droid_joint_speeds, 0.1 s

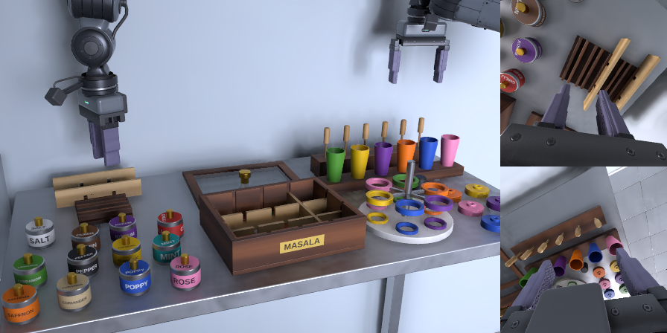R joints 10 1 -44 105 21 -112 24, 377 -5 217, 0 0 -100, 0 -100 0, 94. L joints 9 92 -69 85 -30 7 31, 188 663 118, -1 -1 -100, 83 55 -1, 40. Torso joints 756. Base. Camera -786 469 479, 92 -8 -37, -8 -100 0

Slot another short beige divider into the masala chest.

[-0.01, 0.01, 0.00, 0.01, 0.00, 0.00, 0.00, 0.00, 0.13, -0.28, 0.17, -0.80, -0.35, 0.36, -1.18, 0.57, 0.000, 0.000, 0.000, 0.00]
